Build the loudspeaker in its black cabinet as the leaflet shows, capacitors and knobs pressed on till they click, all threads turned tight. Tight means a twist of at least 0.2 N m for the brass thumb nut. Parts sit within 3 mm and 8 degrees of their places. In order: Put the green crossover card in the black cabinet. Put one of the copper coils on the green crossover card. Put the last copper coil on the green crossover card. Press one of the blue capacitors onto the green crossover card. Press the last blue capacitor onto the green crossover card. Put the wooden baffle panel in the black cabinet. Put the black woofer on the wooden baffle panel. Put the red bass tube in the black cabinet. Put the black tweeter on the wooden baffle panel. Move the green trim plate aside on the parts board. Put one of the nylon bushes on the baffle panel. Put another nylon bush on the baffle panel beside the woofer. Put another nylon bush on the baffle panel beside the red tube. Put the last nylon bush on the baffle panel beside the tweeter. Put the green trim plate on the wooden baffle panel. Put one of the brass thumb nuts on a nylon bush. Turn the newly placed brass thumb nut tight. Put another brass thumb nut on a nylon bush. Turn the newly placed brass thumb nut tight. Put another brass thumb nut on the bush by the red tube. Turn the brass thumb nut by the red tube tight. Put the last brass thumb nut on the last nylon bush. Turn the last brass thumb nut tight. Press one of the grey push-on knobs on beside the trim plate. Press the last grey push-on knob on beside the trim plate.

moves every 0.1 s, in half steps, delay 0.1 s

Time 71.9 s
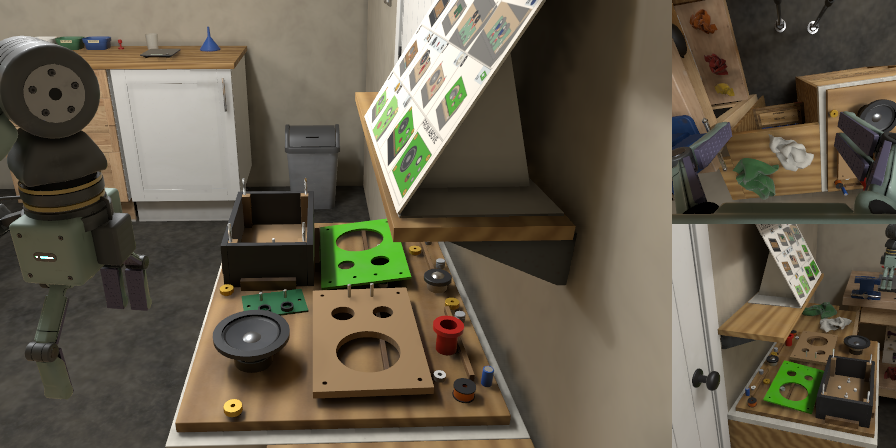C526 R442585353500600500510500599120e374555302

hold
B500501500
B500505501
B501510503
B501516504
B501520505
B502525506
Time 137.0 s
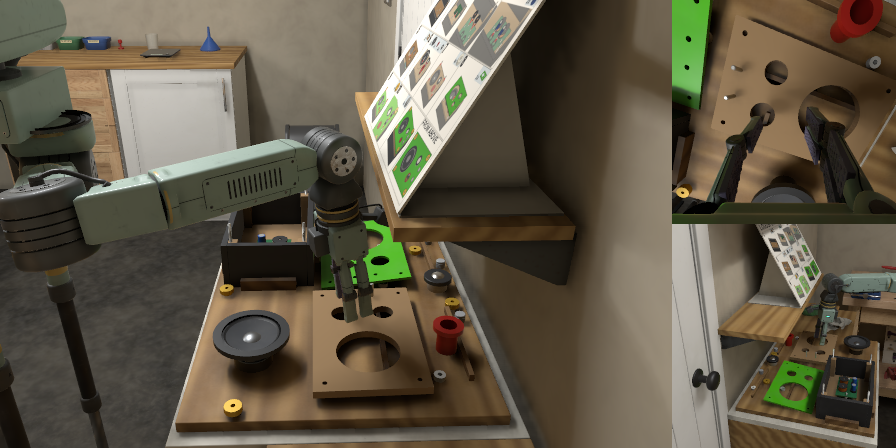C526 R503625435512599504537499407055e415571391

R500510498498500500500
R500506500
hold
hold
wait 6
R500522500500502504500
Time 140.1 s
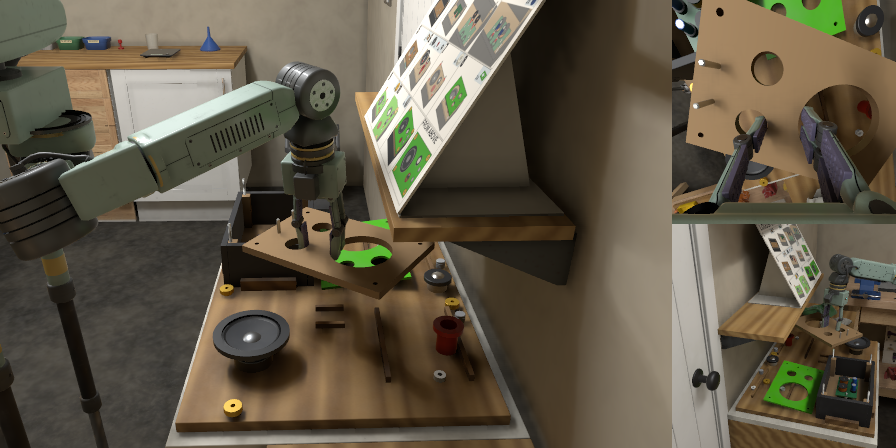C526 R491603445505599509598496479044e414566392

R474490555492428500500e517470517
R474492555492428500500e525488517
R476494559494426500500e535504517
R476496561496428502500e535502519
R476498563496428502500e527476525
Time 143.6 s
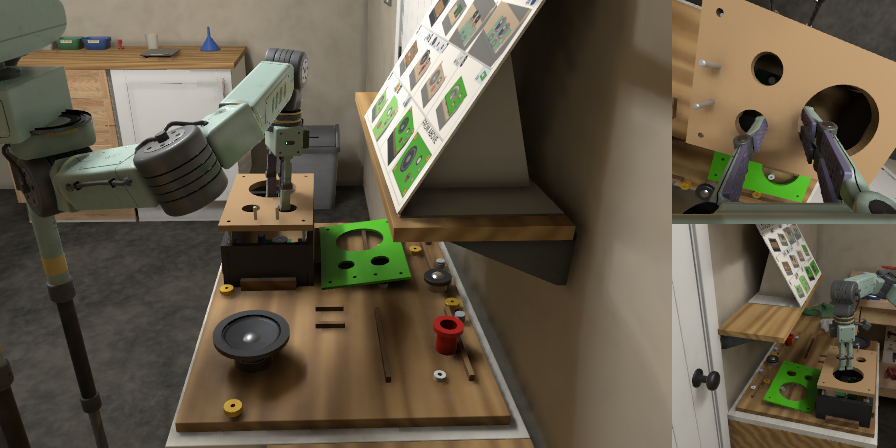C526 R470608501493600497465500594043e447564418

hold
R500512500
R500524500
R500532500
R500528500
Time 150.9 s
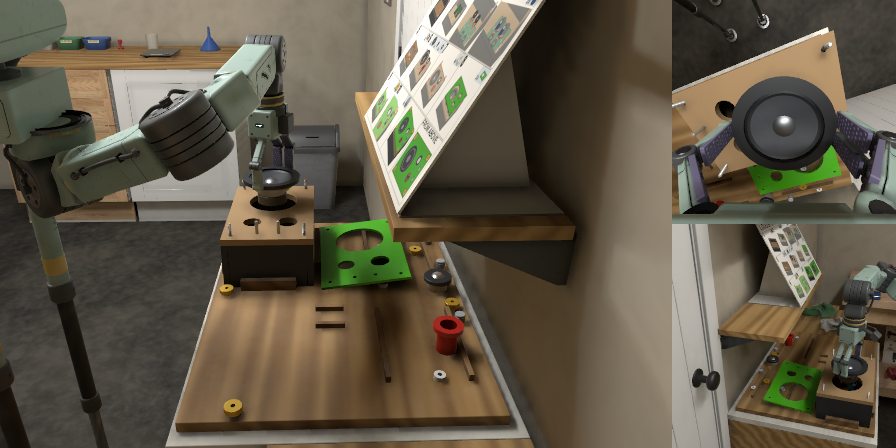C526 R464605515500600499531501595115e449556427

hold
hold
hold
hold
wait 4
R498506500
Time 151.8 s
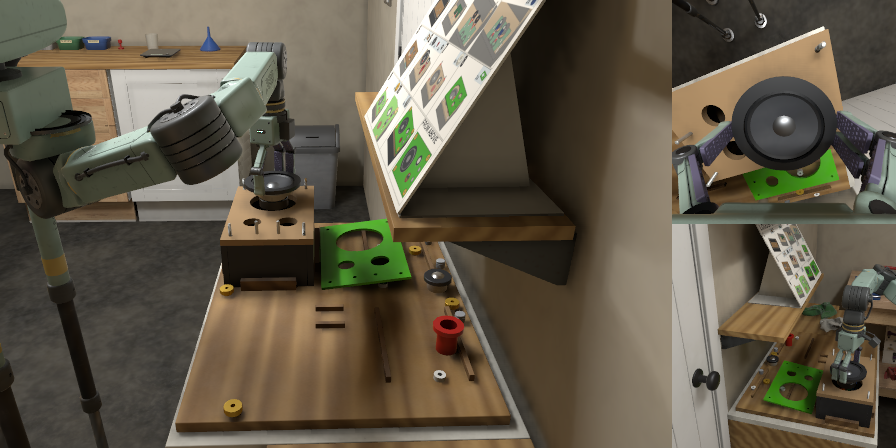C526 R464607517500600500531500595115e451557428

R496516500
R498524500
R500528500
R500526500
R498520500
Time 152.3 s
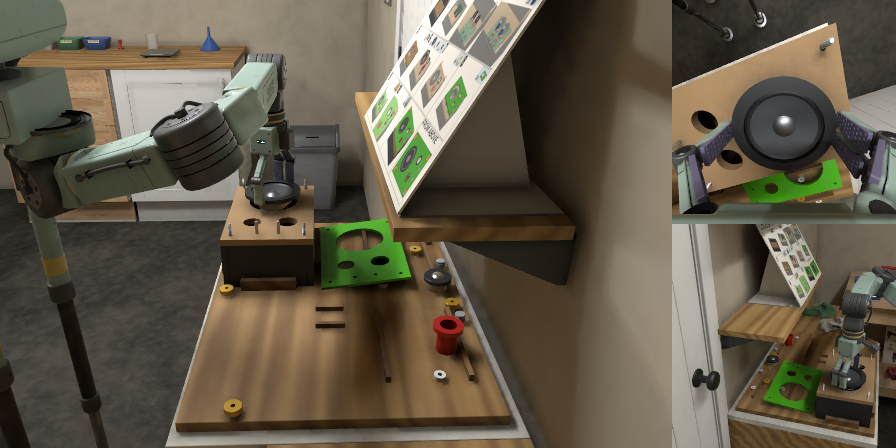C526 R464614517500600500531500595115e451559427

R500512500
R500508500
hold
hold
hold
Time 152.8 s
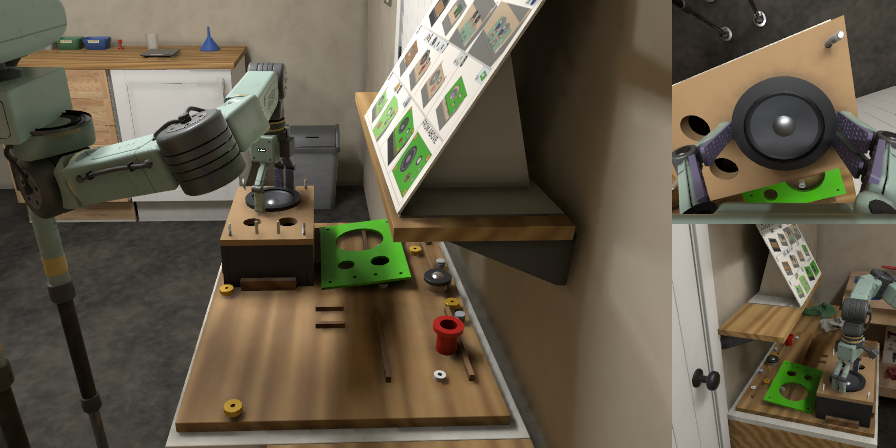C526 R464617517500600500531500595115e452561427

hold
R500500500
R500504500500500500510
hold
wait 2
R500496498
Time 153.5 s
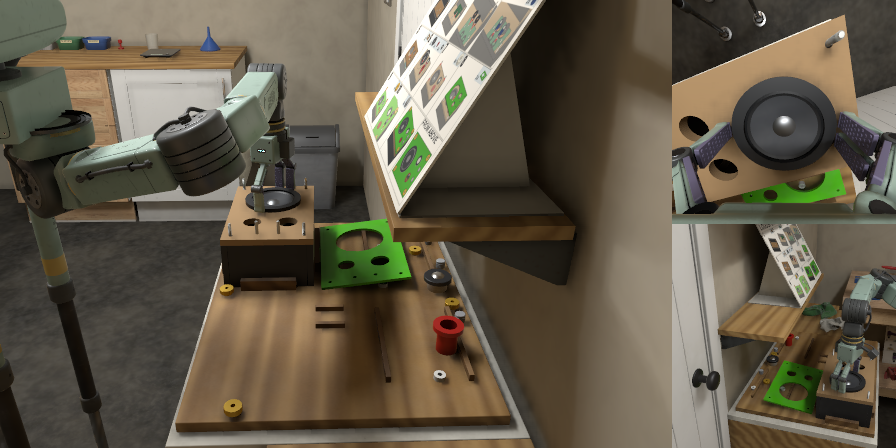C526 R464617517500600500530500595120e452561427

R504476494500506498500
R513454485502514496500
R535446463506530492500
R556452440510546488500
R567464425513556485500
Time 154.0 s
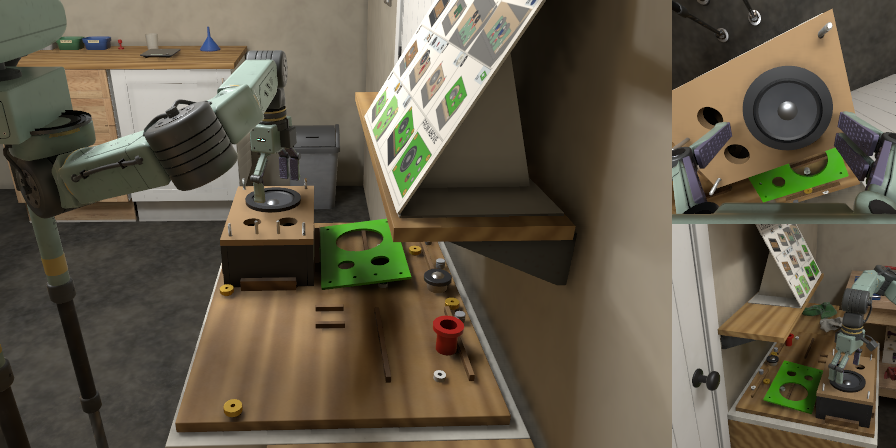C526 R467609513503600502541497591120e448558424

R569474423517556485460
R569480421519556485460
R571484419521556485460
R571492417524558487460
R567500417524556487460
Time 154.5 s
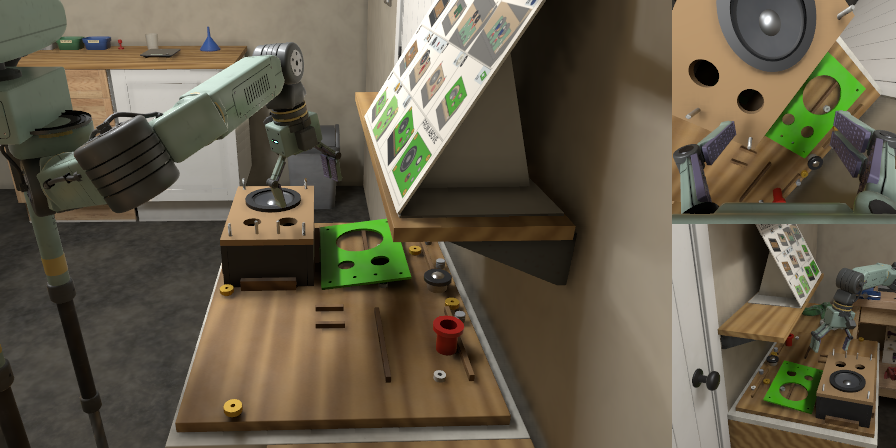C526 R486602492520597512579477557109e433559406

R565510413528554487460
R561518416529550485466
R559524416529550485500
R559530414532550487500
R559532414536548489500
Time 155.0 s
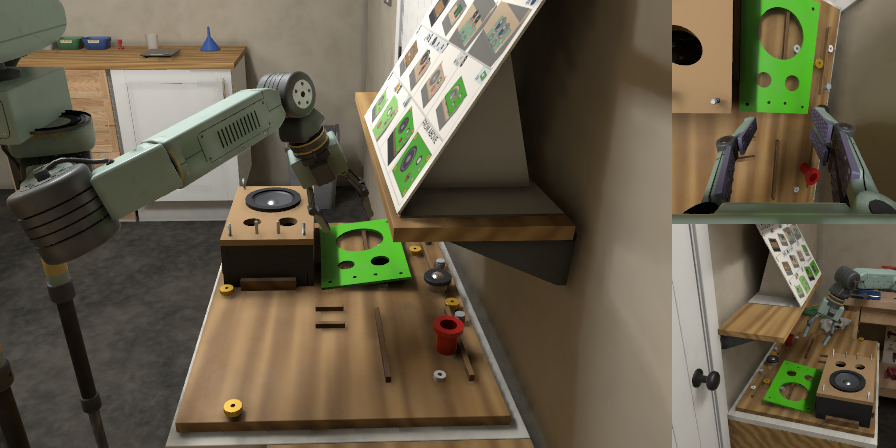C526 R503605470539589522591459506064e418570393

R559534416538546489500
R563534417540546490500
R565532421542544494500
R569528421544544500500
R571524421546544506500
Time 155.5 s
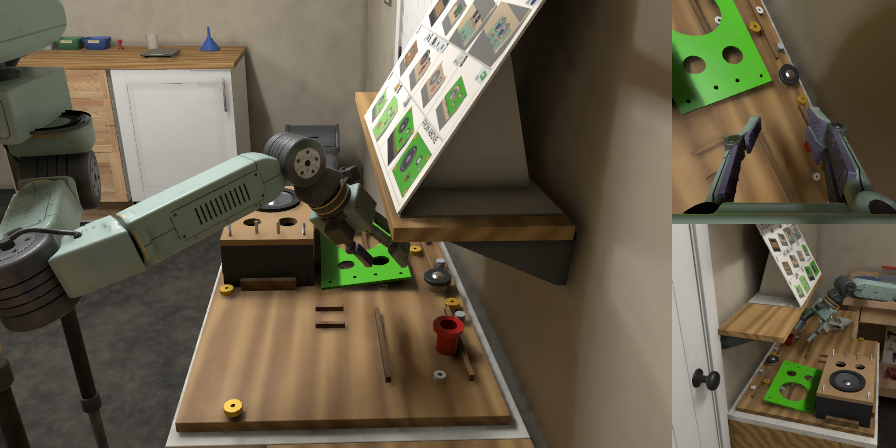C526 R519613448557576530579459454058e407588386

R573520425546542510500
R573518429545540512500
R562518446537532513500
R545518464526522511500
R525514483514512505500
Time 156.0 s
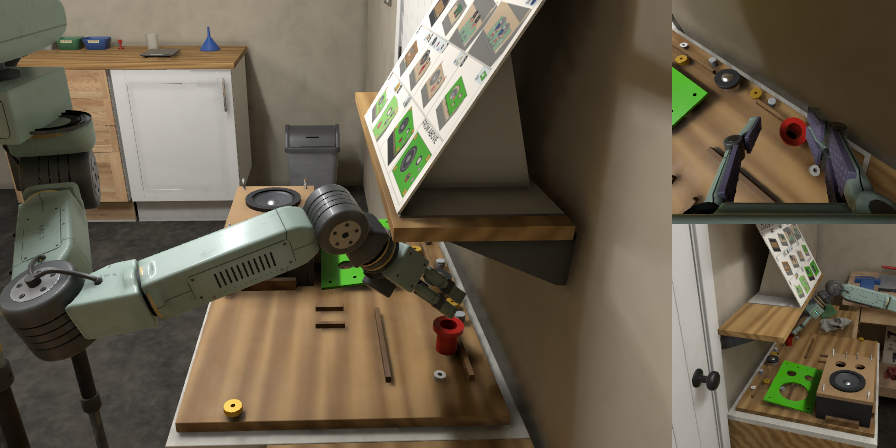C526 R538620428562568538556495417058e414600390

R510508496
hold
R498502500
hold
hold
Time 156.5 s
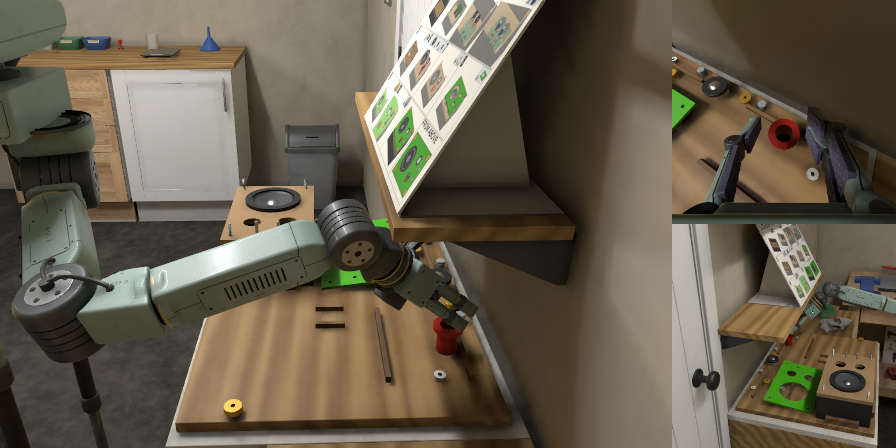C526 R540621426563568539553499415058e414601390

hold
R502514502494500510500
R504528502491500518500
R504532502493500516500
R502526502
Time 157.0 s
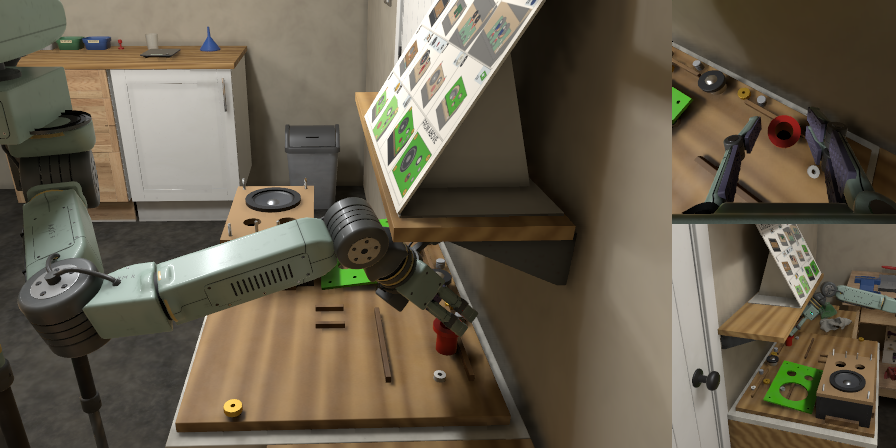C526 R540624426558573536553500415058e417598391

R500514500498500502500
hold
hold
R500500500500500500460
R500500500500500500460
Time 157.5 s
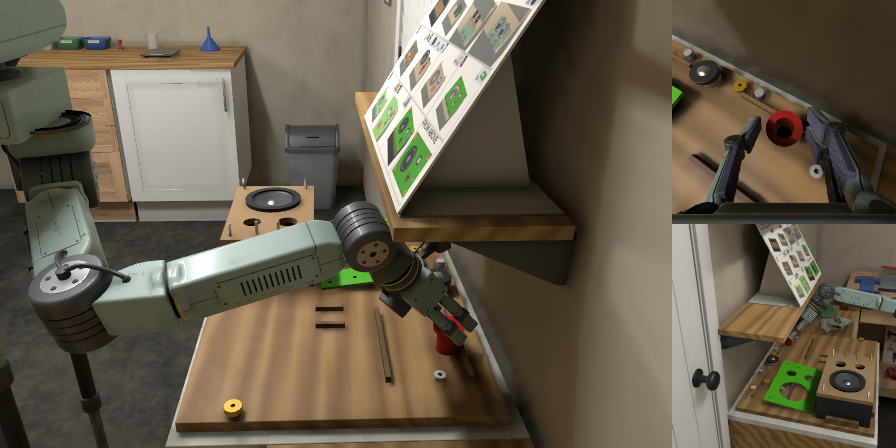C526 R541628427556575535553500415058e419598391

R500500500500500500460
R500500500500500500460
R500500500500500500460
R500500500500500500490
R498496500500500498490
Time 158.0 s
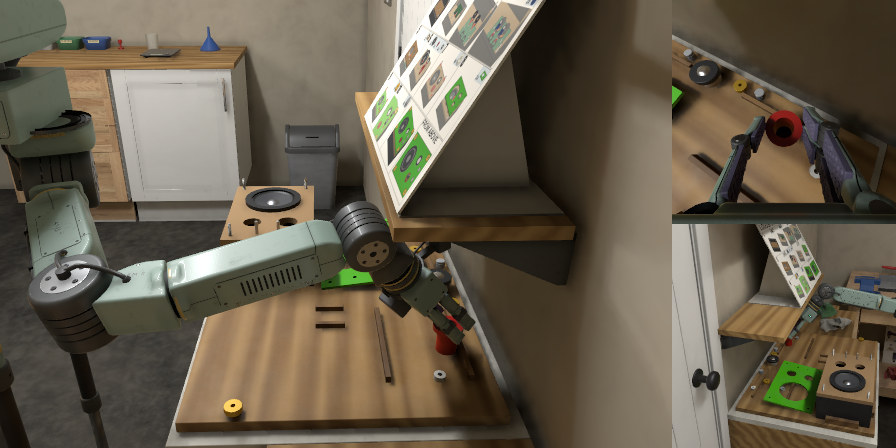C526 R541628427556575535553500415047e419598391

R486482503500498494490
R470466507499494486500
R449460514495486478500
R429462523493480474500
R413462531489476474500
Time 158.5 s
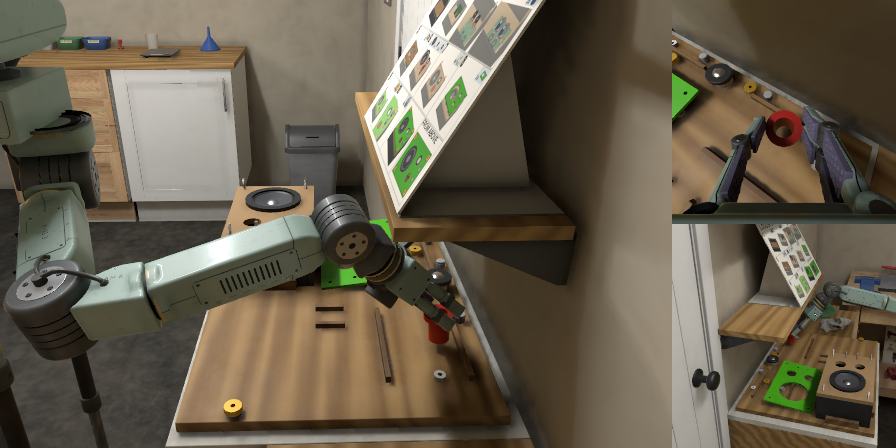C526 R535622428561571536557493418047e411599388

R409458540487474480500
R420446547490474492500
R430436553490474502500
R438434558490472512500
R442434562493472520500
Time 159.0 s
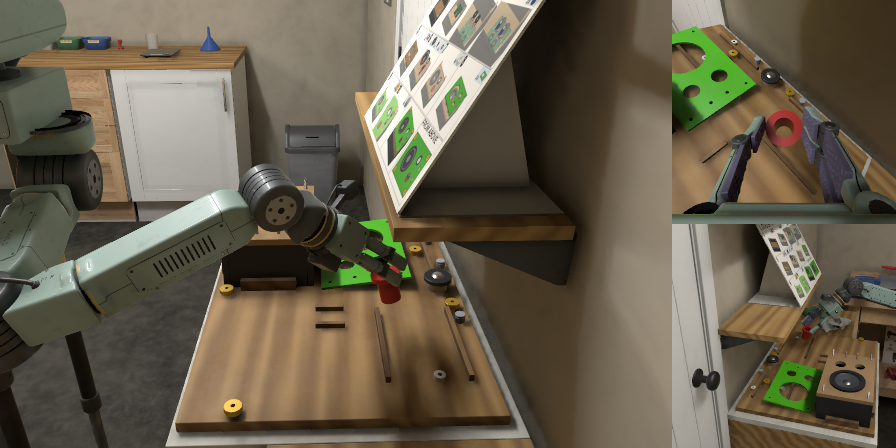C526 R513609439561566543571477433047e396599384

R444438564495472522500
R441442568495472522500
R437454571497470520500
R433462575499470520500
R429474573501470518500
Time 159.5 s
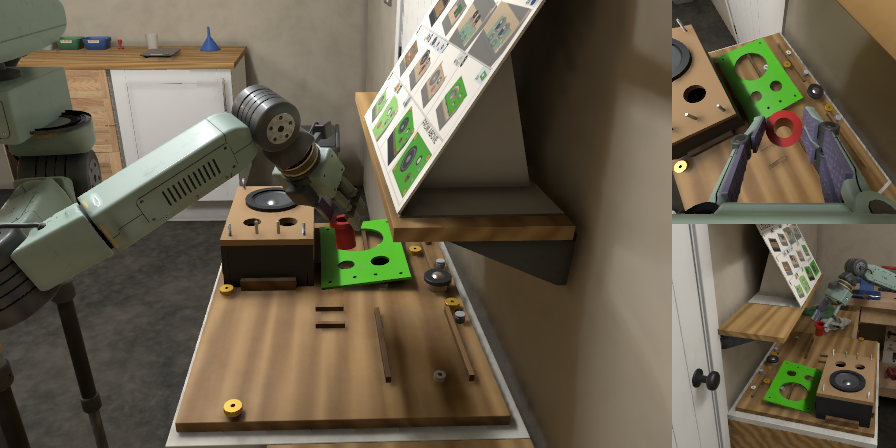C526 R498594456537577551588488454047e403584385

R423482573503468514500
R423494571504468510500
R419502571504470508500
R417512569506470506500
R417518565506470504500
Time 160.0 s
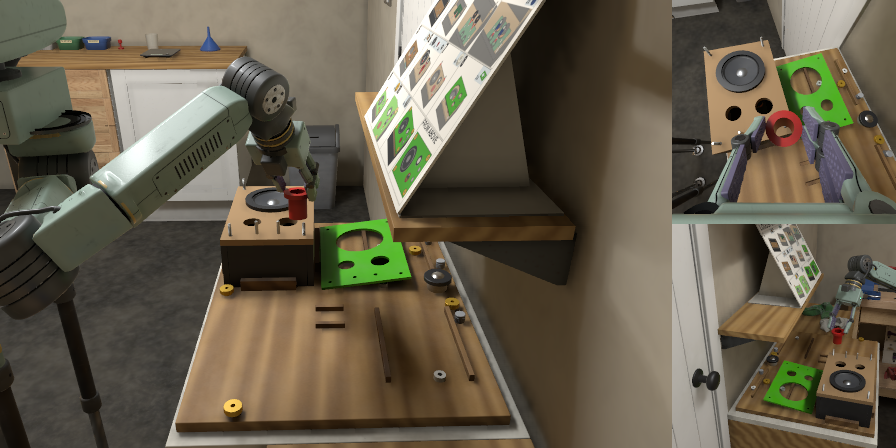C526 R476591476512579559598498482047e407584386

R420528561508472502500
R426534555508474500500
R445536538506482502500
R469532521504488502500
R486520511
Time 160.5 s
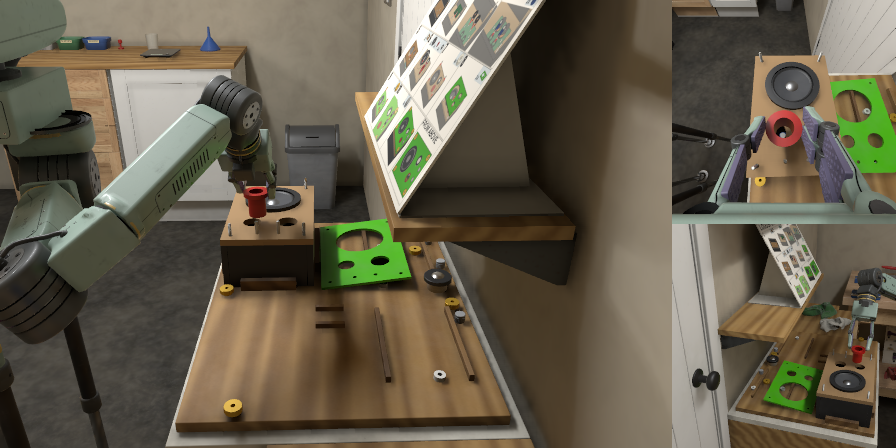C526 R459598489500576565600499501047e408592386

R496508504
hold
hold
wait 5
R498502498500500502500
R498506496
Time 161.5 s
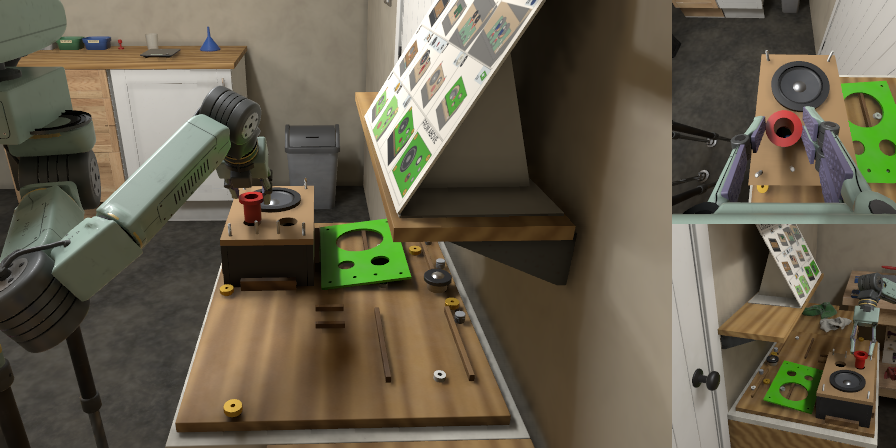C526 R457601490498576565600500504047e408594387

R498506496
R500506498
R500504500
R500506500
R500506500
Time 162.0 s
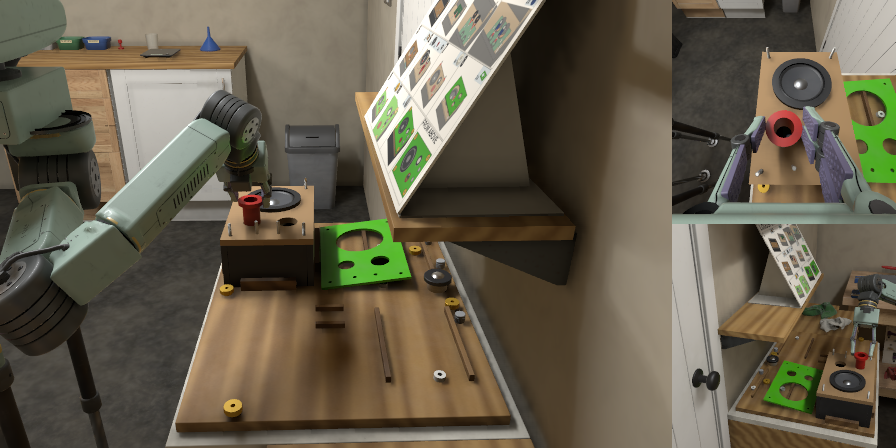C526 R457602490497576565600500504047e407595386

R500504500
R500502500
hold
hold
R500514500
R500528500
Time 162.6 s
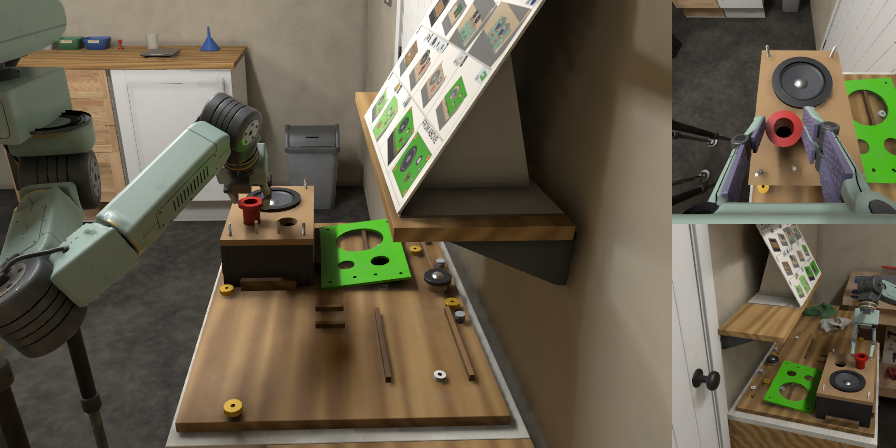C526 R457603490497576565600500504047e407596386

R500534500
R500530500
R500520500
R500510500500500500510
R500504500500500500508
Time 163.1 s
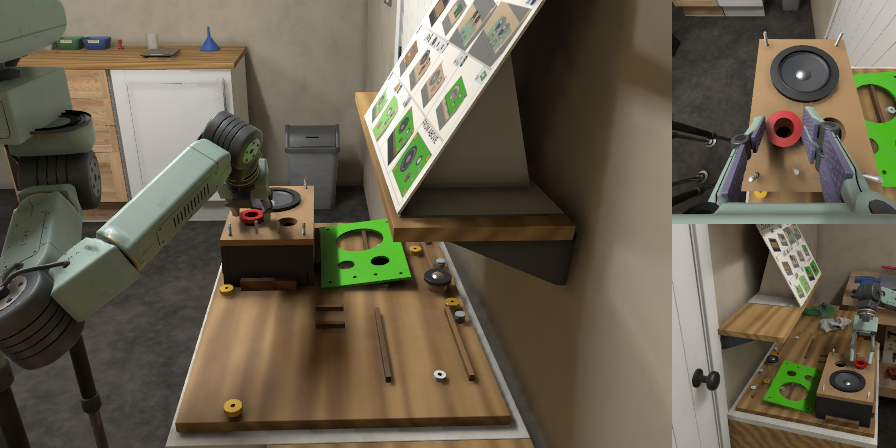C526 R457610490497575566600500504047e405601386

hold
hold
R502496498
R514480497500504498500
R530468495498510496500e510466500
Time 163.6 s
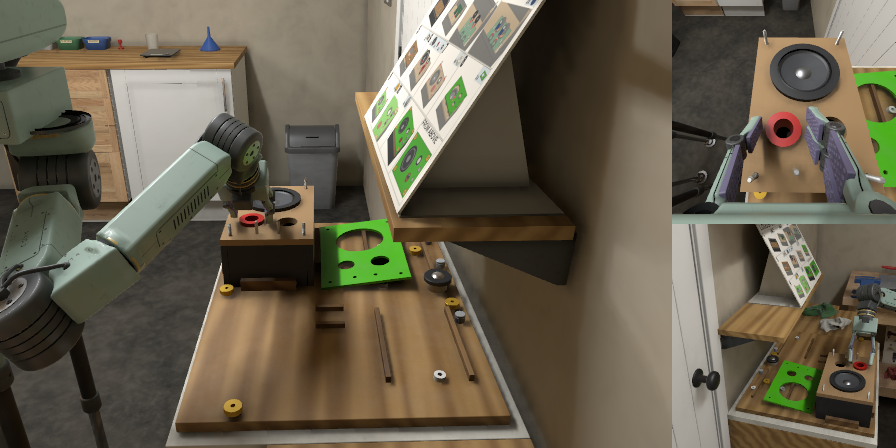C526 R457611490497575566600500504055e405601386

R564476489496520496500e514458499
R593490482498526496507
R609502478500530494500
R607508478500532492500
R605514476502534492500
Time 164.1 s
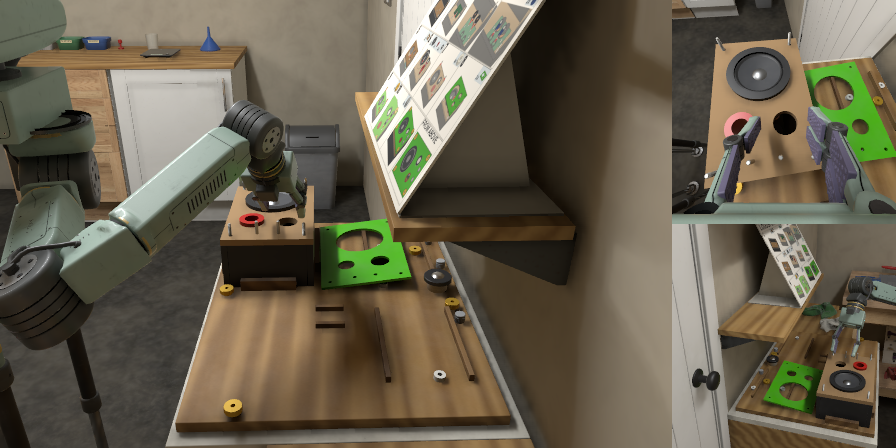C526 R475606486511576563599497486062e410593387

R607518474504534490500
R605526474506534488500
R601532476507534486500
R603536476510532488500
R603538476510532490500
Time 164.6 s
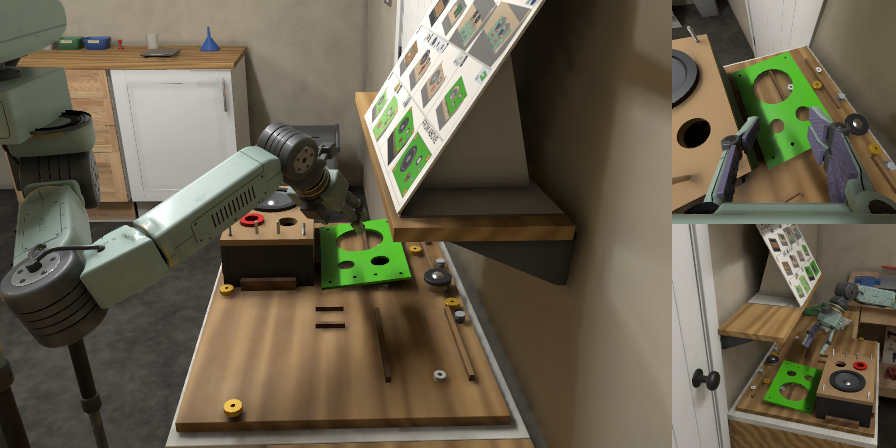C526 R505613479538571559589489455062e415596389

R605536478512532492500
R607532480512530496500
R607530480510528502500
R603528482510528506500
R588526487506524508500
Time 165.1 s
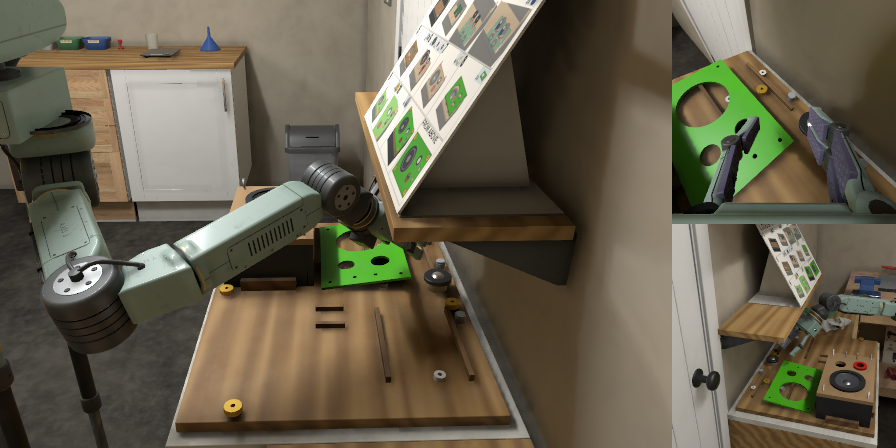C526 R530620474553565554576492435062e423600394

R562526492502516510500
R536520495
R514512497
R502506498
hold
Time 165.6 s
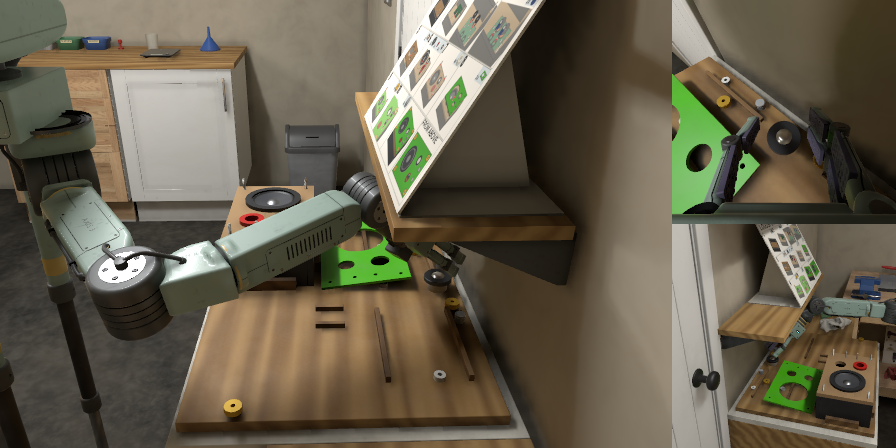C526 R545626472555567550568499426062e432600400

R500502500
hold
hold
R496508498494500508500
R496516498489500516500
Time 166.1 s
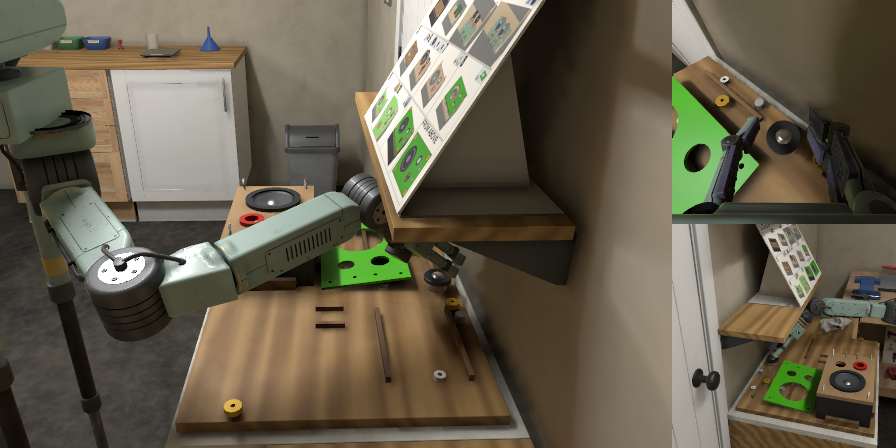C526 R544626472555567549568498426062e432600400

R498522500485500521500
R502526502485500519500
R502522502490500512500
R502516502494500506500
R500510500
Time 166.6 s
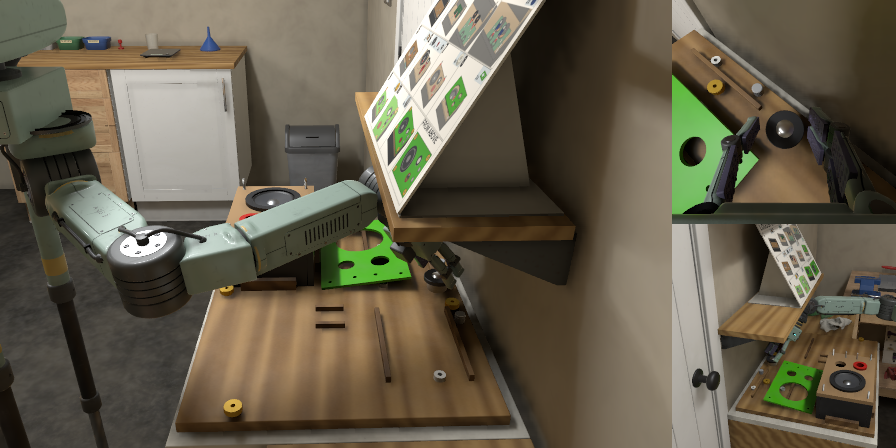C526 R544632472545579541568500426062e438594404

R500504500
hold
R500500500500500500460
R500500500500500500460
R500500500500500500460
R500500500500500500460
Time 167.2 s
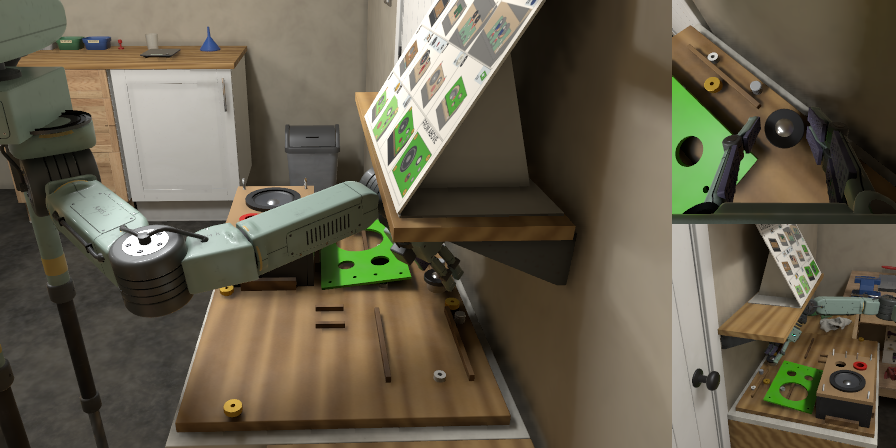C526 R544633472544580541568500426057e438594404

R500500500500500500490
R500500500500500500490
R500498500502500500490
R494486500504502492500
R484472499507500482500
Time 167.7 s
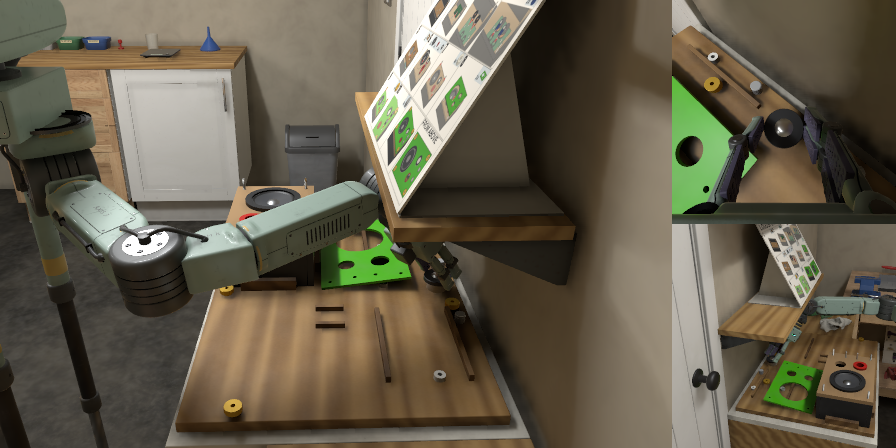C526 R544633472544580541568500426051e438594404

R460458502509498476500
R438452504507494474500
R420452513501490482500
R409458520496486492500
R403466526492484500500
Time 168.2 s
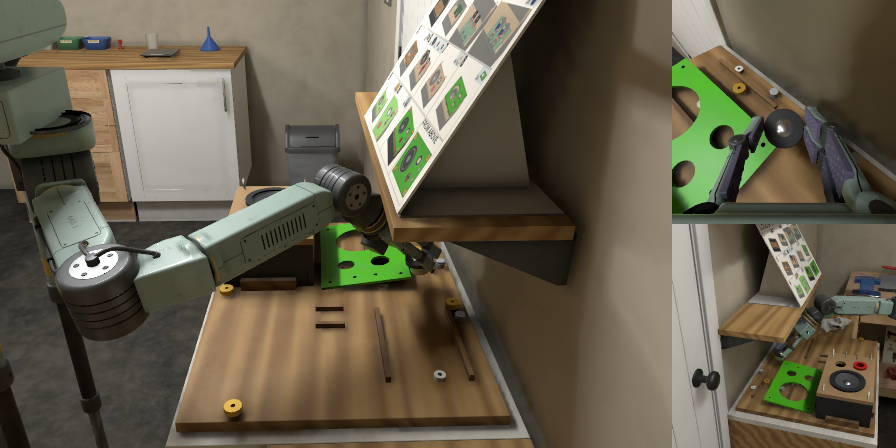C526 R530622474557568546570490429051e421595392

R401468528490482504500
R405464528492482508500
R409458530492484512500
R413450531495484516500
R413446533497484518500
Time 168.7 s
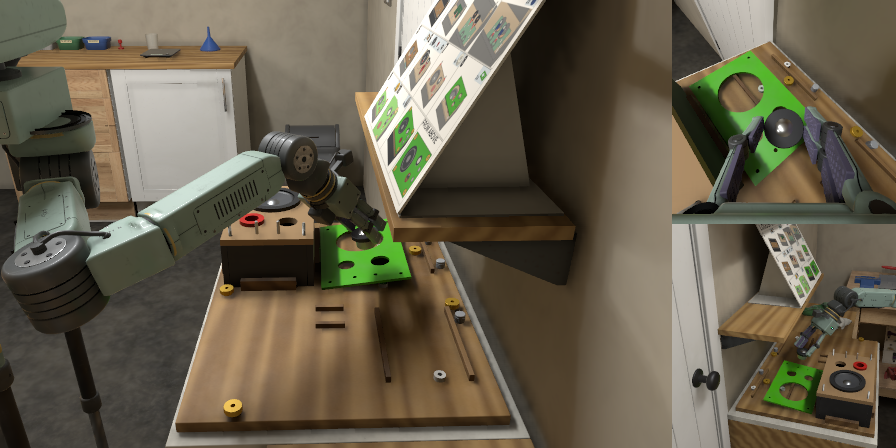C526 R507613480548573548579488439051e414588389

R413456531499486516500
R407466532499486514500
R403482528500486512500
R409496526500488510500
R431510519500490506500
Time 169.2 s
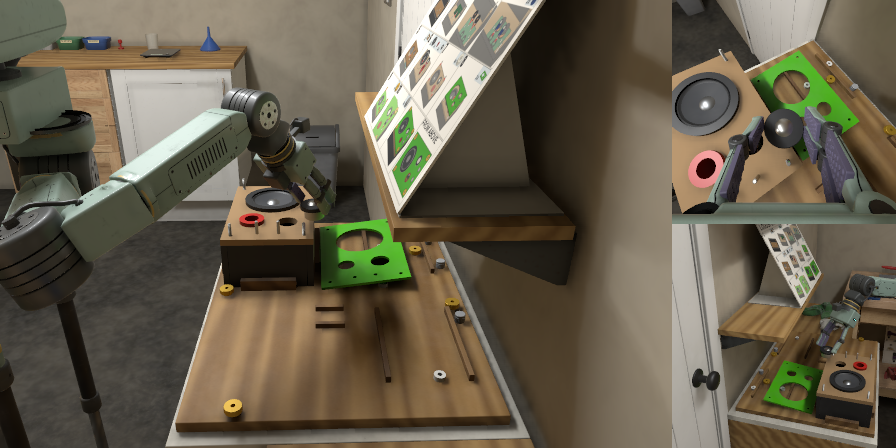C526 R481603489532579552587498450051e409581387

R460518510500494504500
R484514505
hold
hold
hold
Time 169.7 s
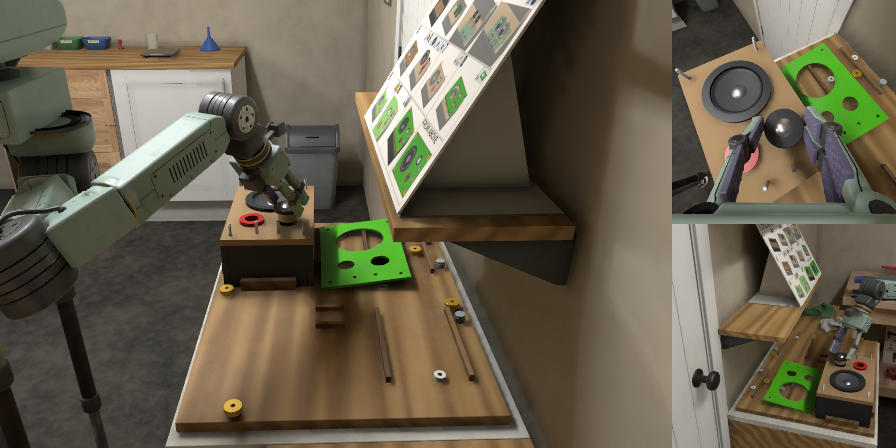C526 R473606491528580553588500453051e407582386

R498500500
hold
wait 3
R500502500
R500506498
R500506498
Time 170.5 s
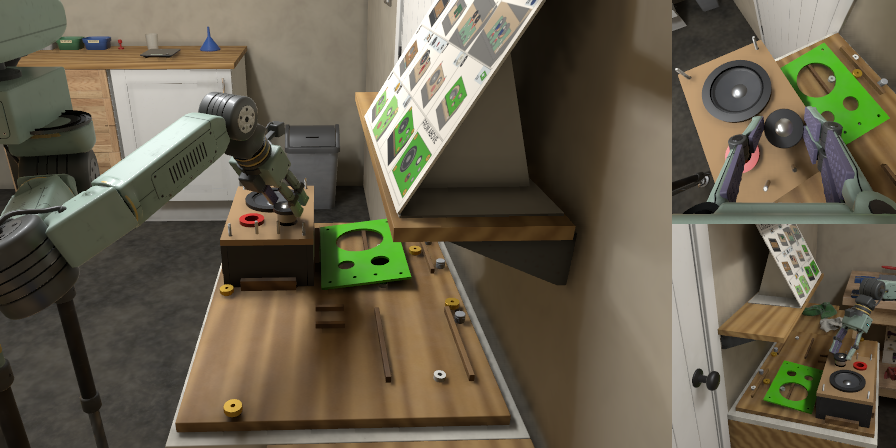C526 R473606491528580553588500453051e407582386

R500506498
R500504500
R500504500
R500504500
R500506500
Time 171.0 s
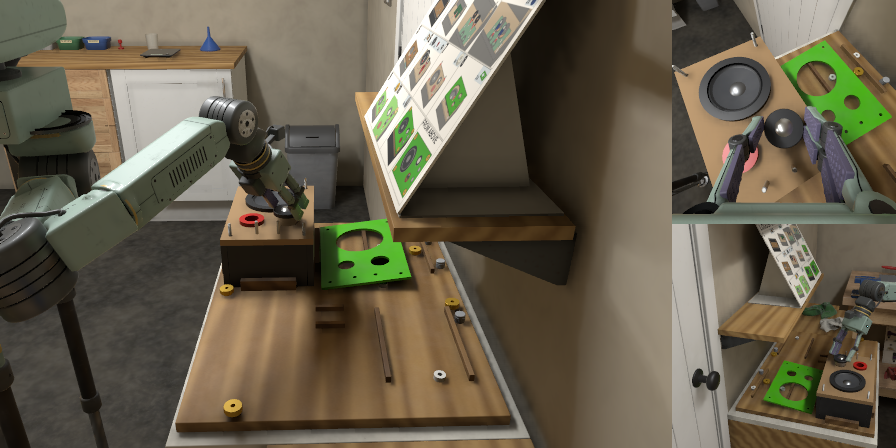C526 R473608491528580553588500453051e407583386

hold
hold
hold
R500508500
R500514500
R500514500
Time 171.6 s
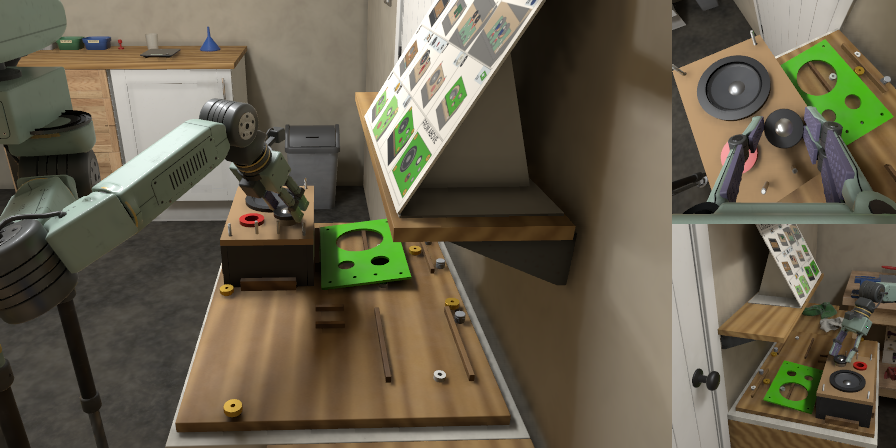C526 R473609491528580553588500453051e407584386

R500506500500500500510
R500502500500500500508
hold
hold
hold
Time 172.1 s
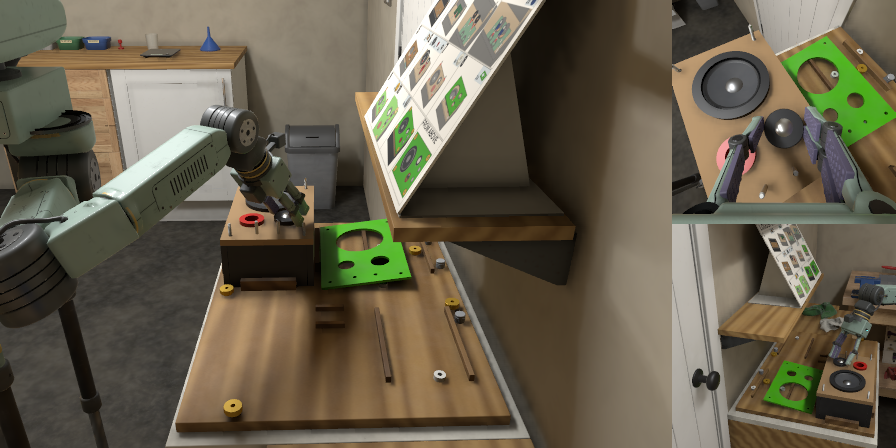C526 R473611491528580553588500453051e406585386

hold
R500498500
R508484498496506504500
R520472493492516512500
R541480486493532522500
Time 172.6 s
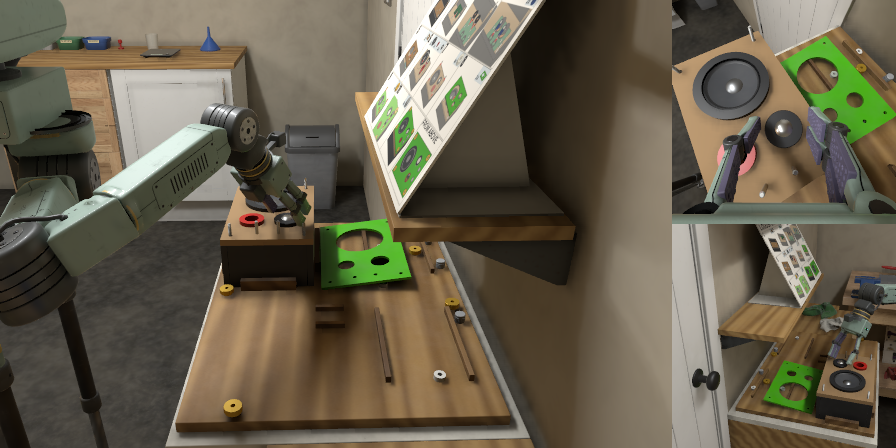C526 R474610491528581552588501452059e407583386

R561498480493548530511
R567516475493556532500
R565524473491560530500
R561532474489562528500
R557542474485562527500
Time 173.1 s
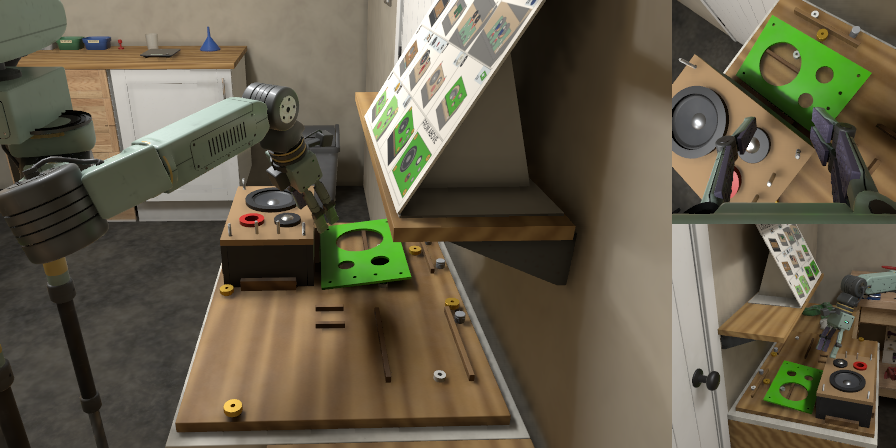C526 R488610485524590535558516420070e418566394

R551556474479558525500e560466550
R547564474473554521500e572496551
R535562483473542515500e566508545
R522554489478528511500e548502538
R510534496486514505500
